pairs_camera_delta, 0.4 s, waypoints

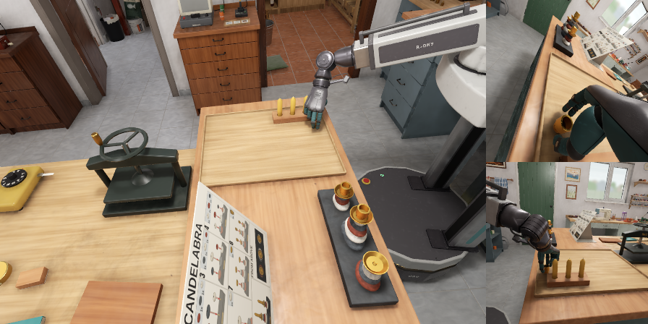R 305 -166 1087, 9 69 72, -41 69 -60, 45, tips 15 18 122, 24 78 123, 6 78 123, -9 31 78, -19 32 71. Base. Camera 1532, -9 -69 -72

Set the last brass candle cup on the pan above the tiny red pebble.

position x=+0 y=-1 z=+0 grip=-14 thumb thumb_x=+0 thumb_y=+8 thumb_z=+0 index index_x=+0 index_y=-9 index_z=+0 middle middle_x=+0 middle_y=-9 middle_z=+0 ring ring_x=+0 ring_y=+0 ring_z=-1 little little_x=+0 little_y=+1 little_z=+0 | base forward=+0 left=+0 turn_left=+0.0
